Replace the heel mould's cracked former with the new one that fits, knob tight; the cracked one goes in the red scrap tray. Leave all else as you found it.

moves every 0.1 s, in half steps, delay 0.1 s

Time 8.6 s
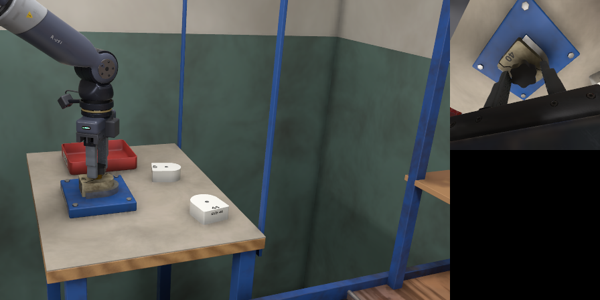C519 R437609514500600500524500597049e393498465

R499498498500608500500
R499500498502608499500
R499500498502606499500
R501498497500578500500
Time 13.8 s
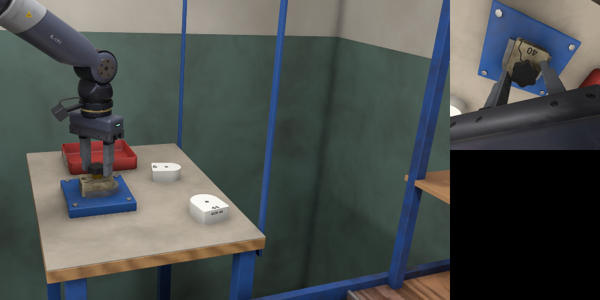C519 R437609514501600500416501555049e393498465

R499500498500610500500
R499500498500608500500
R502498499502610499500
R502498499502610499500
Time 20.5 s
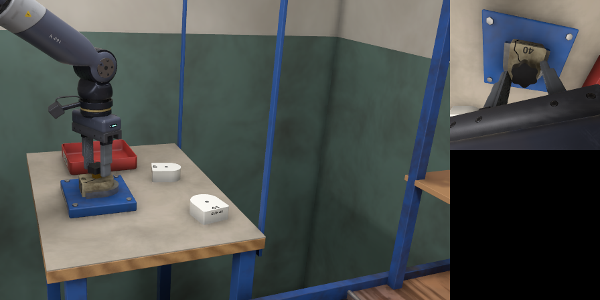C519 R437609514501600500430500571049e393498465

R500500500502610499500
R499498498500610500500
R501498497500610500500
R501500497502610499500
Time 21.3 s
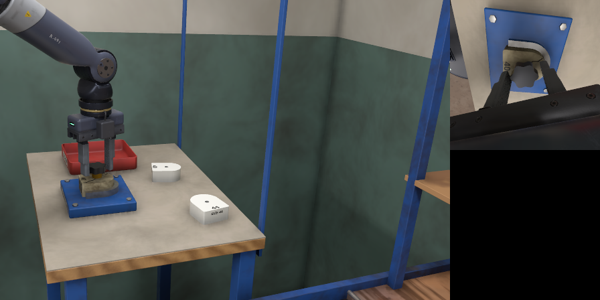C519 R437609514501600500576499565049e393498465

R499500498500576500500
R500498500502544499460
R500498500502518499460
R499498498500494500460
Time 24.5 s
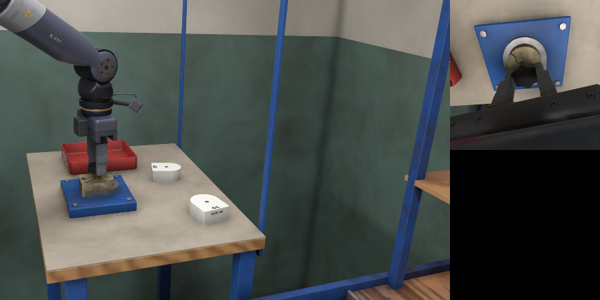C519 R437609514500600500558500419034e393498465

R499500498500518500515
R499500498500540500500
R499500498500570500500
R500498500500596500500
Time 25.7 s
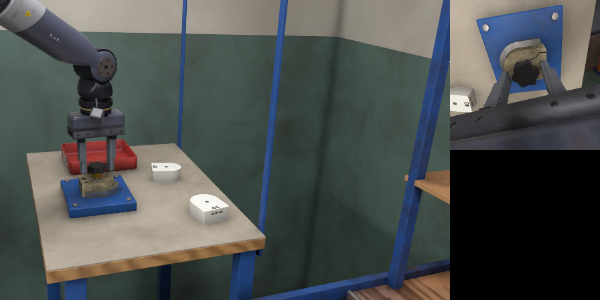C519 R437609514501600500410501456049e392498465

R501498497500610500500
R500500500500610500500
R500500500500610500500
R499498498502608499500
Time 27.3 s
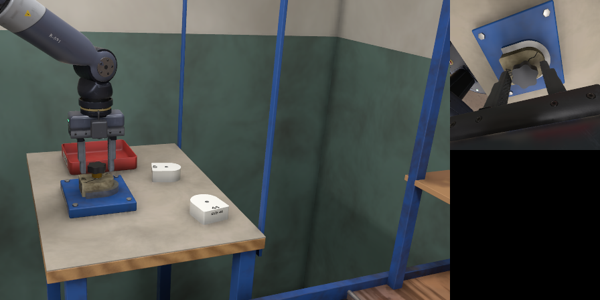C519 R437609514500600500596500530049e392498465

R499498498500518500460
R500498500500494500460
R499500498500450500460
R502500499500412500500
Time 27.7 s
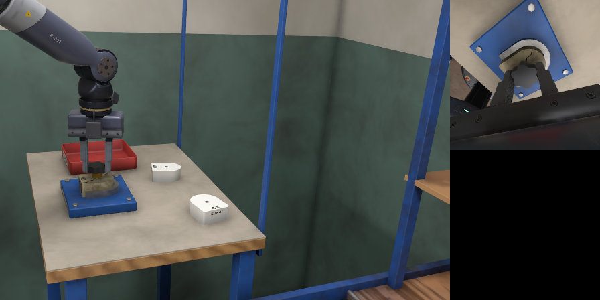C519 R437609514500600500599500513036e393498465

R502500499500394500500
R502500499500390500500
R502500499500390500500
R502500499500388500500
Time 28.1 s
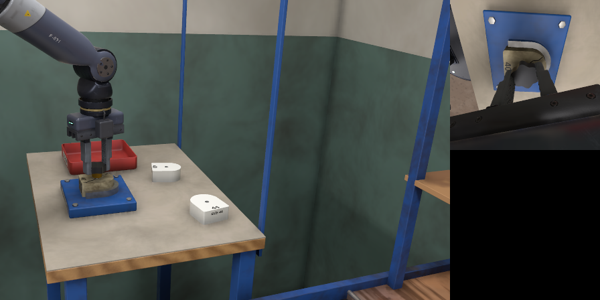C519 R437609514501600500565500576034e392497465

R503500501500390500500
R503500501500388500500
R503500501500390500500
R503500501498388501500
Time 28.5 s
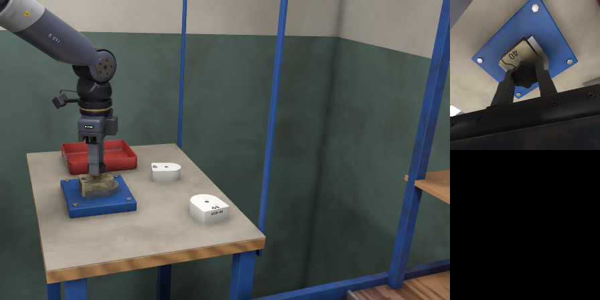C519 R437609513501600500488500599034e392497464

R503500501498390501500
R503500501500388500500
R503500501500388500500
R501500502500390500500
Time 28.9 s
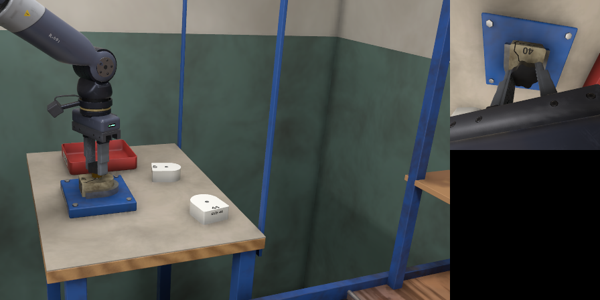C519 R437609513501600500419500558034e392497464

R501500502500390500500
R501500502500388500500
R501500502500390500500
R501498502498390501500
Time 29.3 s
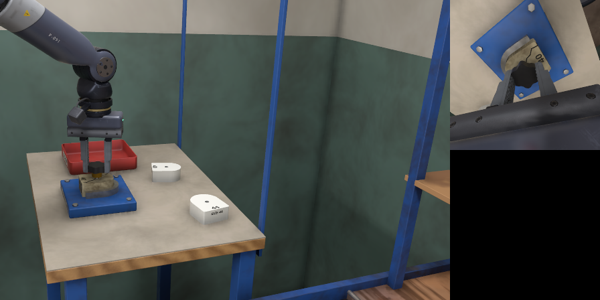C519 R437608513501600500402501479034e392497464

R501498502498388501500
R501498502498388501500
R501496502498388501500
R501496502498390501500
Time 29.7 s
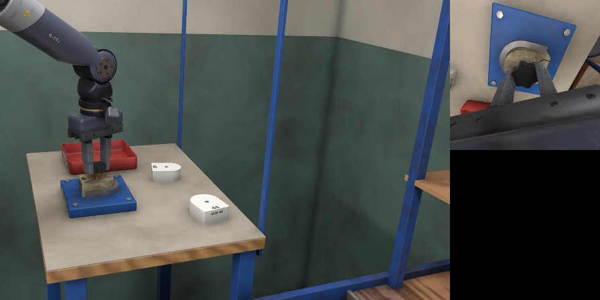C519 R437608513501600501449501414034e392497464

R500496500498388501500
R500494500497396499500
R500496500500438500500
R500498500502478499500
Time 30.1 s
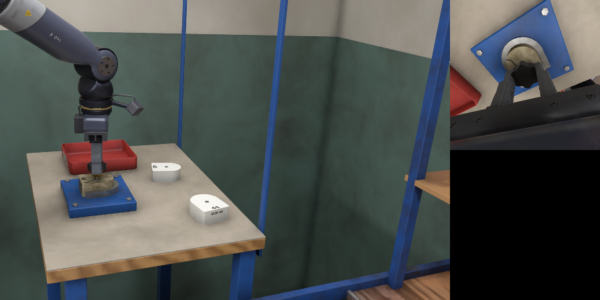C519 R437608514500600500527499404034e392497465

hold
hold
R499486498
R504474500
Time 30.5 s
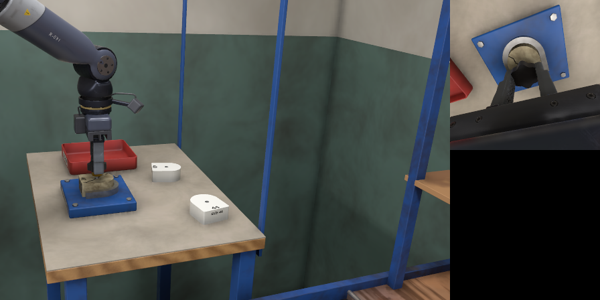C519 R437608514501600500537500407034e392497464

R528470510
R554474521500498500500
R573486527
R583498528
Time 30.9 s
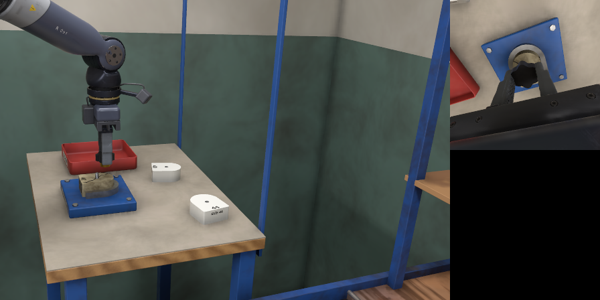C519 R443602516501600500537500407034e394498465

R581516529
R570534526500498500500
R551554518
R530568509
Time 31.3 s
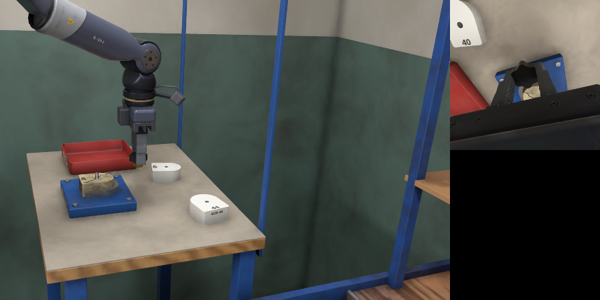C519 R460605523500600500538500408034e406506472

R514566504
R505554502
R502538499
R499522498
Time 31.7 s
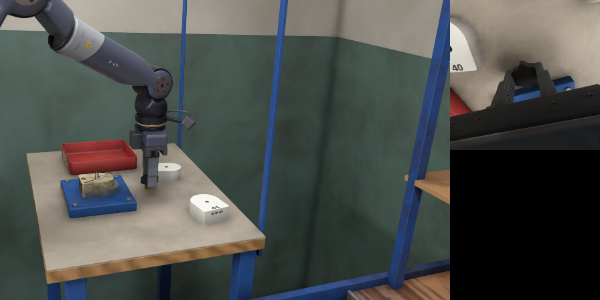C519 R464619525500600500538500408034e413513478

R499508498
hold
hold
R498500496500500500514
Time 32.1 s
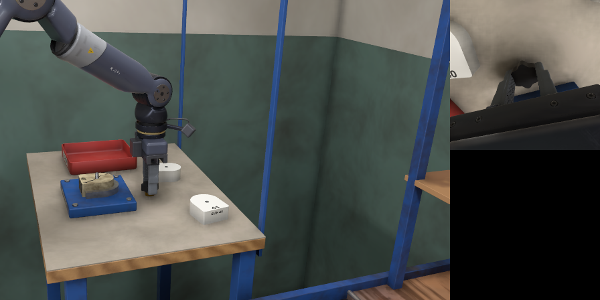C519 R465623525501600500538500408034e414515478

hold
hold
hold
R499488498
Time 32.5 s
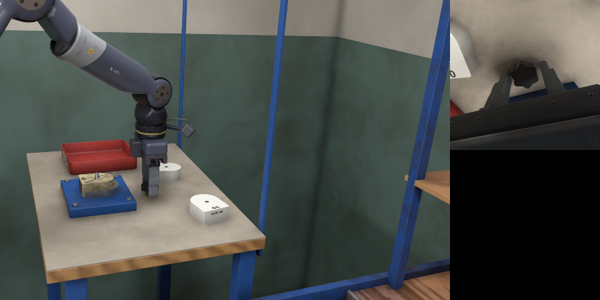C519 R464623524501600500538500408048e414515478

R499468498
R491448496
R479434491
R457440482500500500522
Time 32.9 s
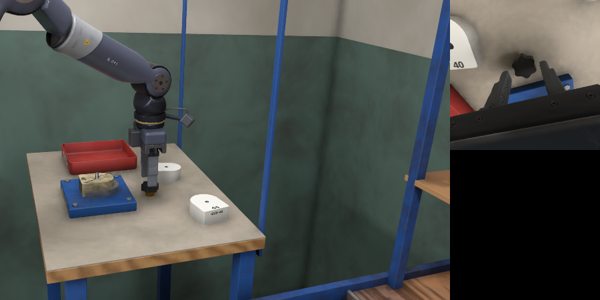C519 R463615524501600500538500408048e411512477

R429460472500498500500
R410478464
R407488461
R419492466
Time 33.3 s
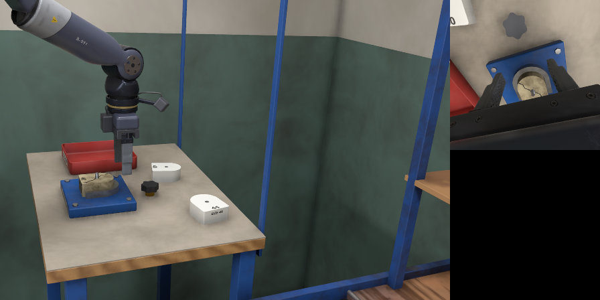C519 R447607518501600500539500408070e400502469

R439494476501498502500
R465496485
hold
hold
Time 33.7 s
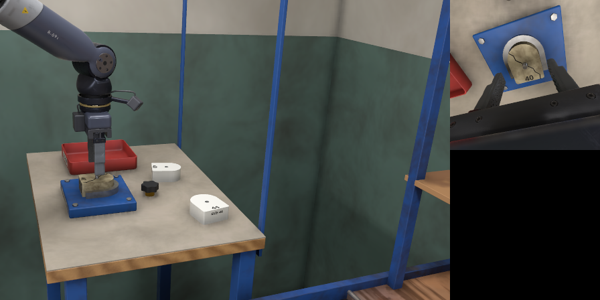C519 R436606513501600501540500408070e391497463

hold
R499520498
R499538498
R500544500
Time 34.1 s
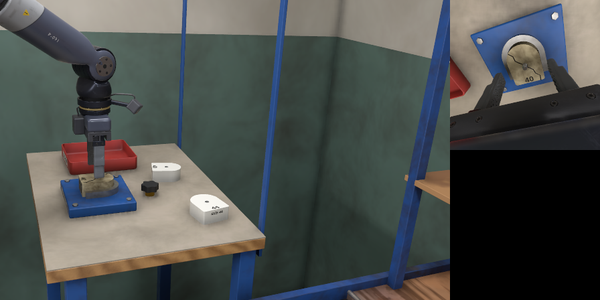C519 R436609513500600500540500408070e392497464

R500536500
R499520498
hold
hold
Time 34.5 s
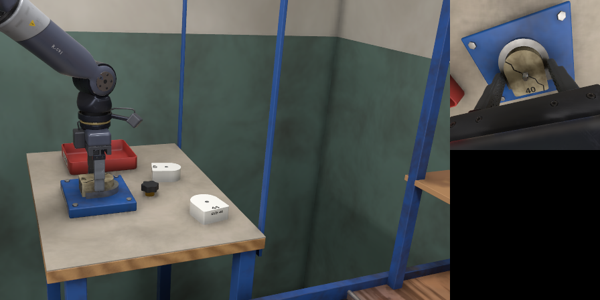C519 R436616513500600500540500408070e395499468

R501498497500500500460
R501498497500500500460
R500498500500500500460
hold
R499500498
R499500498500500500460
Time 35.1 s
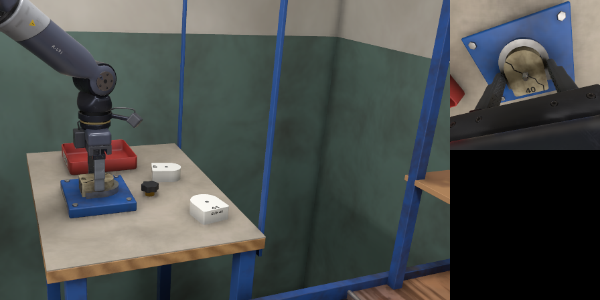C519 R436616514500600500540500408064e395500468

R499500498500500500460
R499500498500500500490
R499500498500500500490
R499500498500500500490
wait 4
R501480497
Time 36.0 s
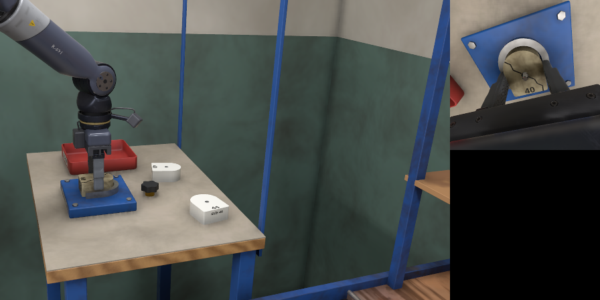C519 R436616513500600500540500408055e395499468

R501460497
R500440500
R498434505
R491444534
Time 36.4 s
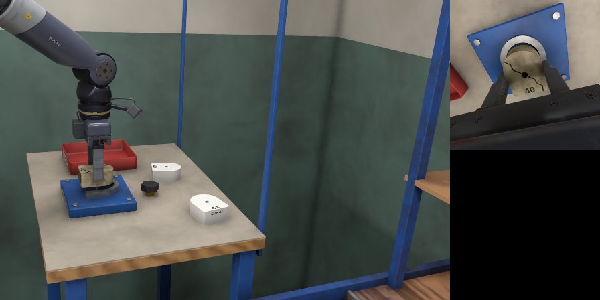C519 R436608513500600500540500408055e392497464

R483464570
R479484593500498500500
R478496603
R476500608
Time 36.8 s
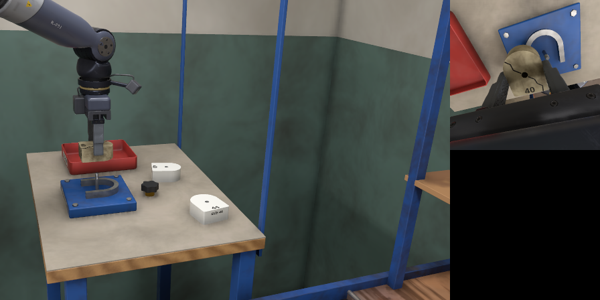C519 R433600526500600500540500409055e390498468

R476498608
R476498608502498499500
R475502606
R478514600
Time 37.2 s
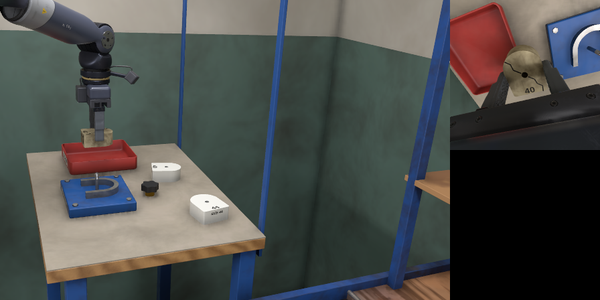C519 R428600551501600500541500409055e392506483

R481528587
R487538557
R494538523
R499522503
